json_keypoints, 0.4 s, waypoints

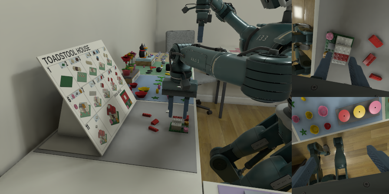R 329 -208 258, 0 0 -100, 0 -100 0, 110. L 394 242 46, 1 -1 -100, 100 -1 1, 37. Base. Camera 367 942 363, 18 -92 -35, -98 -20 1
{"right": {"points": [329.4, -207.8, 377.9, 329.4, -142.8, 257.9, 329.3, -272.8, 257.9]}, "left": {"points": [393.1, 243.5, 166.4, 422.3, 241.7, 46.6, 365.3, 242.4, 46.2]}, "base": [0.0, 0.0, 0.000]}

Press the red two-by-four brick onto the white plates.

{"right": {"points": [329.4, -208.0, 377.5, 329.3, -142.9, 257.5, 329.3, -272.9, 257.5]}, "left": {"points": [392.8, 242.4, 172.9, 411.1, 241.7, 53.1, 376.0, 242.4, 52.8]}, "base": [0.1, 0.1, 0.000]}
